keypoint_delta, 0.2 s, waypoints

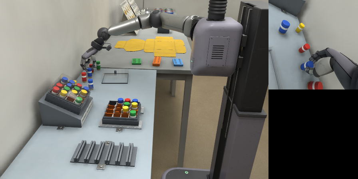R -245 481 1262, 0 100 0, -91 0 -41, 21, tips 13 22 105, 20 56 106, 5 56 106, -9 33 55. Base. Camera 533, 0 43 90, 100 0 0

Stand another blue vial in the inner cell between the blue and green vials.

R500500500484500493516500507t500502500i500494500m500496500r500500500
